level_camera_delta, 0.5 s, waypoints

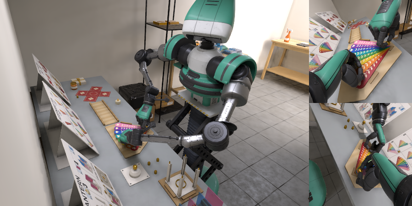R -9 722 979, 1 100 0, -41 0 -91, 3, tips 17 33 106, 18 59 107, 7 45 63, -10 42 56, -22 42 51. L -76 736 861, 12 94 33, 66 17 -73, 0, tips 17 -38 106, 19 -56 108, 6 -43 74, -10 -40 66, -21 -39 60. Base. Camera 747, 3 49 87, 100 -6 0

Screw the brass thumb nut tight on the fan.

R501499499500485502505t500496500i500503500m500499500r500499500l500500500 L501503500500500500501t499504502i500500500m500500499r500500500l501500499 B500500500
